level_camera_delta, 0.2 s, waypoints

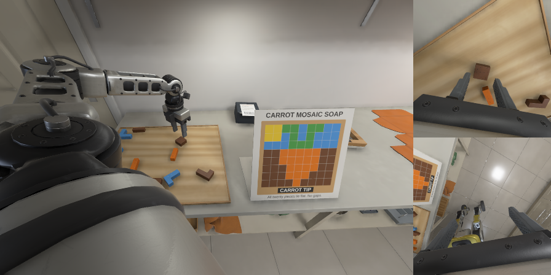R 413 104 -61, 0 100 0, 66 0 -75, 110. L -119 420 505, 2 100 0, 77 -1 -64, 50. Base. Head 49 42. Camera 497, 0 67 74, 100 0 0

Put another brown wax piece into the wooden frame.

R501499500 L500525500 B500500500 E500500
